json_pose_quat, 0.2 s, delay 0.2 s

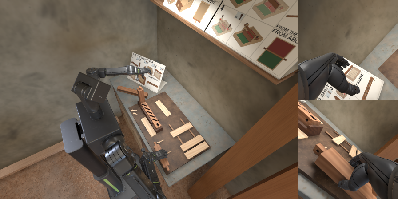R 330 -172 76, 19 3 -98, 98 1 19, 40, tips 14 12 105, 16 65 105, 3 65 105, -10 65 102, -23 65 92. L 541 441 289, 30 15 -94, -95 3 -30, 61, tips 12 -2 104, 17 -76 106, 4 -76 105, -11 -77 102, -23 -76 91. Base. Camera 114 -533 1278, 25 57 -78, 88 -46 -5
{"right": {"position": [0.330, -0.172, 0.076], "rotation": [0.058, 0.698, 0.709, 0.077], "gripper": 0.040, "thumb": [0.014, 0.012, 0.105], "index": [0.016, 0.065, 0.105], "middle": [0.003, 0.065, 0.105], "ring": [-0.010, 0.065, 0.102], "little": [-0.023, 0.065, 0.092]}, "left": {"position": [0.541, 0.441, 0.289], "rotation": [0.160, -0.695, 0.699, -0.055], "gripper": 0.061, "thumb": [0.012, -0.002, 0.104], "index": [0.017, -0.076, 0.106], "middle": [0.004, -0.076, 0.105], "ring": [-0.011, -0.077, 0.102], "little": [-0.023, -0.076, 0.091]}, "base": [0.000, 0.000, 0.000]}

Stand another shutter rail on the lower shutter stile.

{"right": {"position": [0.348, -0.133, 0.127], "rotation": [-0.037, 0.700, 0.693, 0.169], "gripper": 0.025, "thumb": [0.017, 0.053, 0.089], "index": [0.017, 0.041, 0.098], "middle": [0.003, 0.053, 0.102], "ring": [-0.010, 0.061, 0.101], "little": [-0.023, 0.063, 0.092]}, "left": {"gripper": 0.062, "little": [-0.023, -0.077, 0.090]}}
